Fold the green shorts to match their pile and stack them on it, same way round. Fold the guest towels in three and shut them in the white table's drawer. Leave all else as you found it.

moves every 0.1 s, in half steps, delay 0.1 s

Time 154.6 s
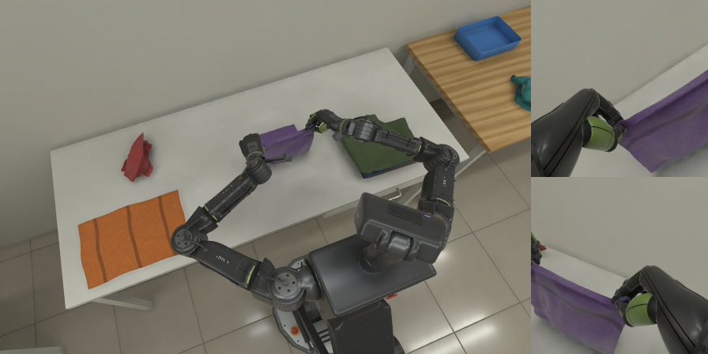C565 R542761419447584507458467585000t512551619i521555625m502559627r487549622l473551609e650750377 L491762399501593537527535411000t517453621i516438625m504444624r487447621l472445610e443739307

R515534461493500497500 L513534463491500498500
R515532461493500495500 L515534463493500497500
R515532461493500495500 L515534461493500497500
R515534461493500497500 L515534461493500497500
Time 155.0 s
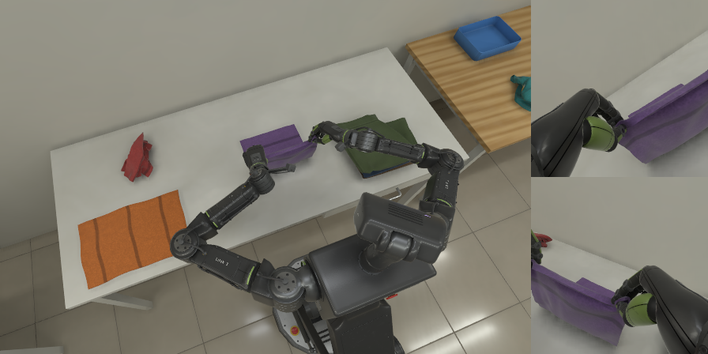C565 R545768411449586503457472586000t512551619i521555625m502559627r487549622l473551609e654753374 L494770391502595532528530409000t517453621i516438625m504444624r487447621l472445610e442741304

R515534463491500498500 L515534461493500497500
R515532461491500498500e516504489 L515534461491500498500
R515532461493500497500e516502489 L515532463491500498500e496506489
R515532461493500497500 L515532463493500497500
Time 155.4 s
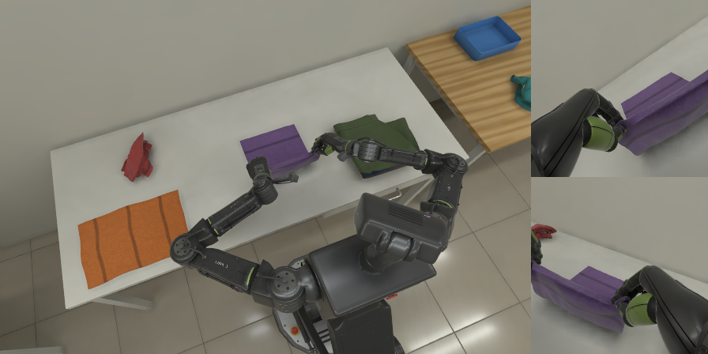C565 R548776403450587498457477587000t512551619i521555625m502559627r487549622l473551609e658755371 L497778383504596527529525407000t517453621i516438625m504444624r487447621l472445610e441745301

R515532461493500497500 L513532461493500497500
R515534461493500495500 L515534461493500497500
R515534461493498495500 L515534461493500497500
R513532463493500497500 L514532465493500497500
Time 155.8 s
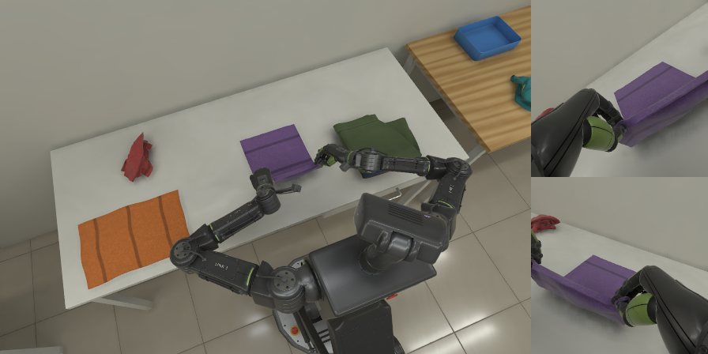C565 R551784394452588494457482588000t512551619i521555625m502559627r487549622l473551609e661756368 L500785375506597523529520406000t517453621i516438625m504444624r487447621l472445610e441747298

R512528467494500499500 L512528467493500497500
R509520474496500499500 L509520474494500499500m501510495
R507514480498500498500 L507514480
R504506489498500498500 L504508489
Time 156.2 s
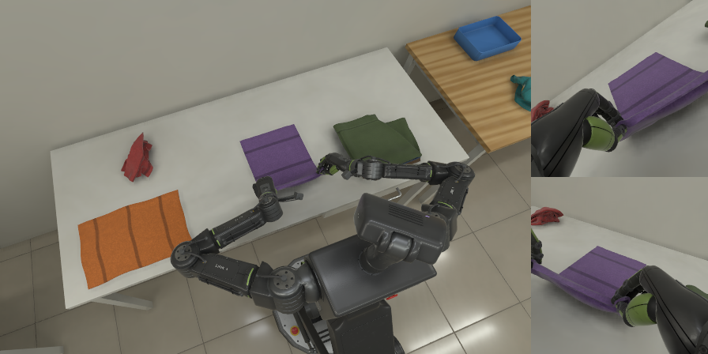C565 R554790388453588491456486589000t512551619i521555625m502559627r487549622l473551609e664758365 L503791369507598518529515406000t517453621i516438625m504444624r487447621l472445610e441750296

hold
hold
hold
hold
R499498504498500498500 L499496504498500498500
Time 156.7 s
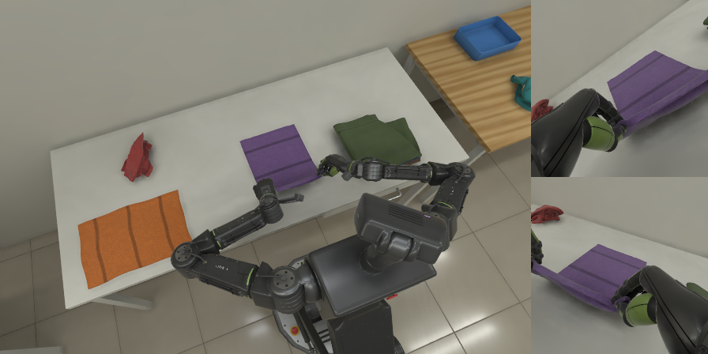C565 R554790388453588490456487589000t512551619i521555625m502559627r487549622l473551609e664759365 L503792368507598518529515406000t517453621i516438625m504444624r487447621l472445610e441751295

R496498511497500496500 L496496511495500497500
R492498522495500495500 L492496522493500495500
R489498527491498496500 L489498527491500496500
R487500531491498494500 L487498531489502496500e501484518
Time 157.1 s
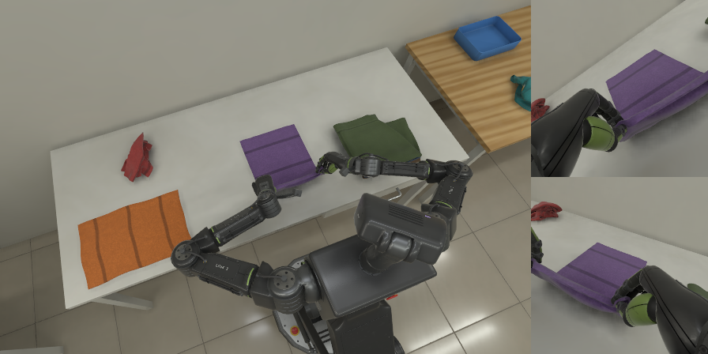C565 R553790391456589487456491589000t512551619i521555625m502559627r487549622l473551609e662758366 L502791371510599514530510405000t517453621i516438625m504444624r487447621l472445610e441750297

R486500533490498492500 L488496533489502496500e504482522
R486500535490500492500 L488496533489500494500
R486500533491500494500 L488498533489500494500
R488504533491500494500 L486504533489500496500
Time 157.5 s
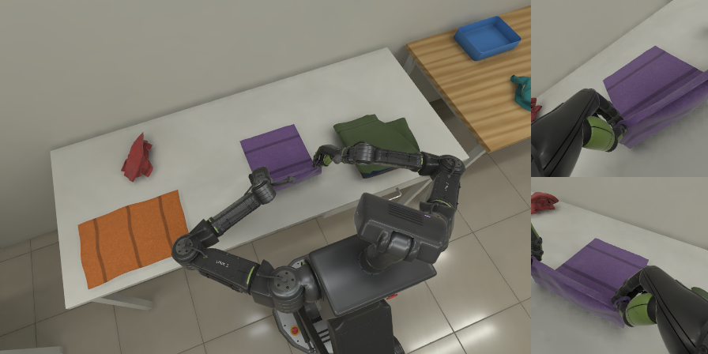C565 R550791398461590479454500589000t512551619i521555625m502559627r487549622l473551609e657757371 L499791378514599505529501404000t517454621i516438625m504444624r487447621l472445610e442747301

R488506533491498494500 L486506533489500496500
R488508533491498494500 L487510531491500496500
R488512533493500493500 L487510531491500498500
R487514531493500493500 L487512531491498498500
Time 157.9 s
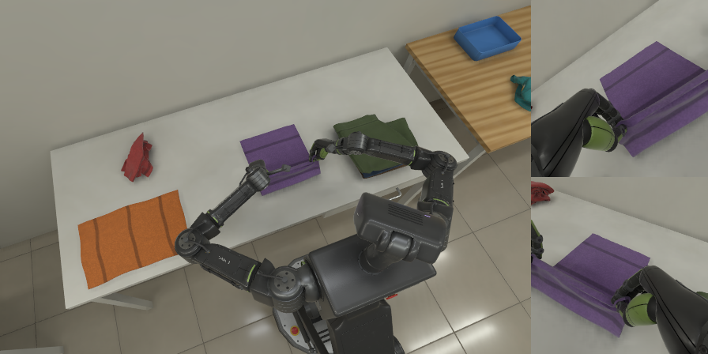C565 R547793405465589472453509588000t512551619i521555625m502559627r487549622l473551609e651757375 L497794385517599497529492404000t517454621i516438625m504444624r487447621l472445610e444747305

R487514529493498493500e468496516 L487514531491498496500
R489516528491498494500e468494516 L489518527489500496500
R489518528491500494500 L489518527489500496500
R491522526491500494500 L491520526489500496500
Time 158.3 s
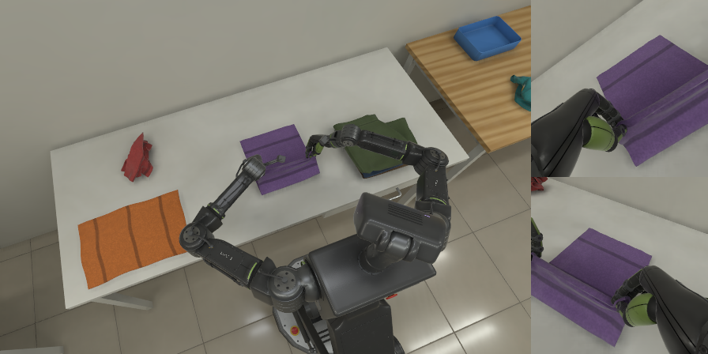C565 R545797411470589465453518586000t512551619i521555625m502559627r487549622l473551609e644756378 L494797392520597489529484406000t517454621i516438625m504444624r487447621l472445610e446747310

R490524524491498494500 L490522524491500496500
R492526522491498494500 L490526522491500496500
R491526520491498494500 L490526520489500498500
R491528520493498493500 L491526520491500498500
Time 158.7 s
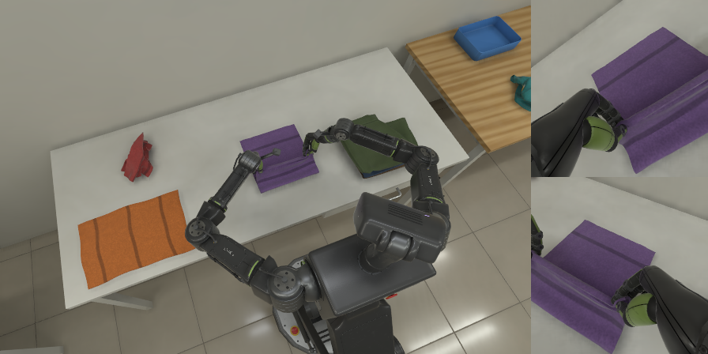C565 R543802416474587458453527584000t512551619i521555625m502559627r487549622l473551609e637757380 L492803397523596481528475407000t517454621i516438625m504444624r487447621l472445610e450749315

R493528520495498493500 L493528518491500498500
R495526515495498495500 L493528516493500497500
R494524513495498495500 L494524513493500497500
R496520509 L496518509e513502516
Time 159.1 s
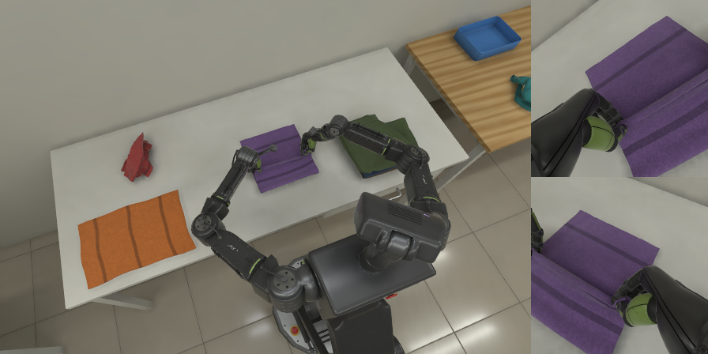C565 R541808420479586453452533582000t512551620i521555625m502559627r487549622l473551609e630758381 L491809401525594475527469409000t517454621i516438625m504444624r487447621l472445610e454751319

R499514506497500496500 L499512504498498498500
R500506502 L500506500
L500502498500500500500
L500498498
